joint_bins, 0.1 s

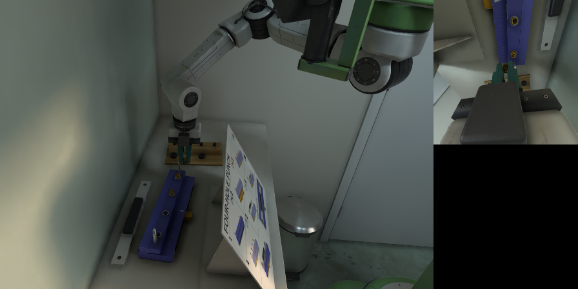R joints 21 98 -122 92 -82 58 125, 776 169 141, 0 0 -100, 86 52 0, 12. Torso joints 505. Base. Camera 303 832 769, 39 -72 -57, -86 -51 5

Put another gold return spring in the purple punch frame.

115 128 130 124 130 131 139 1 128 128 128 128
